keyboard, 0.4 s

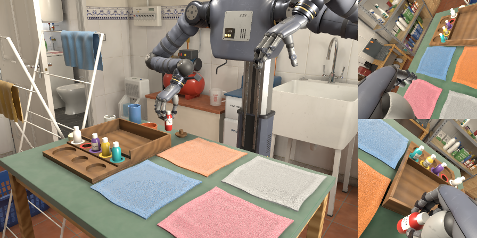R -44 394 1216, 0 100 0, -77 0 -64, 25, tips 15 27 124, 21 67 126, 4 67 125, -13 62 122, -28 64 110. L 279 125 884, 0 100 0, 98 0 17, 96, tips 15 12 123, 21 -106 124, 4 -106 125, -13 -107 122, -28 -104 102. Base. Camera 507, 0 32 95, 100 1 0

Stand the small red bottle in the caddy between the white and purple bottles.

R> a44 r26 s20 q5 x15 index 0 -1 0 middle 1 -2 0 ring 0 -1 0 little 0 -3 0
